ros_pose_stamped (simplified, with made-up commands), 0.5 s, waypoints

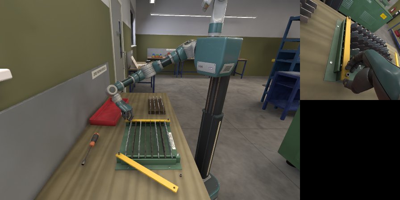R 533 -238 60, 1 -1 -100, -65 76 -1, 22, tips 15 29 124, 24 65 126, 6 66 125, -10 40 63, -21 39 58. Base. Camera 843 574 553, -48 -79 -38, -86 51 2
pose: {position: {x: 0.5333, y: -0.2382, z: 0.0601}, orientation: {x: -0.348, y: 0.938, z: -0.006, w: 0.002}}
gripper: {position: 0.0218}
thumb: {thumb_x: 0.0147, thumb_y: 0.0287, thumb_z: 0.1243}
index: {index_x: 0.0242, index_y: 0.0652, index_z: 0.1257}
middle: {middle_x: 0.0063, middle_y: 0.0656, middle_z: 0.1252}
ring: {ring_x: -0.0098, ring_y: 0.0401, ring_z: 0.0629}
little: {little_x: -0.0214, little_y: 0.0391, little_z: 0.0577}
base: {forward: 0.0000, left: 0.0000, turn_left: 0.000}

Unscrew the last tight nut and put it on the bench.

pose: {position: {x: 0.5319, y: -0.2392, z: 0.0606}, orientation: {x: 0.177, y: 0.984, z: -0.004, w: 0.006}}
gripper: {position: 0.0214}
thumb: {thumb_x: 0.0146, thumb_y: 0.0287, thumb_z: 0.1243}
index: {index_x: 0.0241, index_y: 0.0658, index_z: 0.1251}
middle: {middle_x: 0.0063, middle_y: 0.0655, middle_z: 0.1253}
ring: {ring_x: -0.0098, ring_y: 0.0401, ring_z: 0.0663}
little: {little_x: -0.0209, little_y: 0.0392, little_z: 0.0592}
base: {forward: 0.0000, left: 0.0001, turn_left: 0.000}
